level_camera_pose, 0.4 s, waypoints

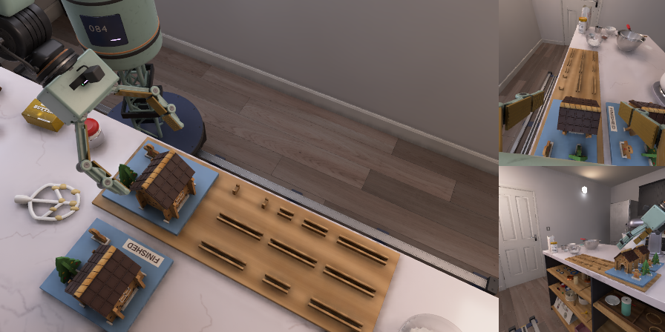R -202 713 485, 62 70 -34, -48 0 -88, 176. Base. Camera 892, 0 84 55, 100 0 0
R450678371562570466452500412176 B500500500

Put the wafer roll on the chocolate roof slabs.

R444660375562570466452500412176
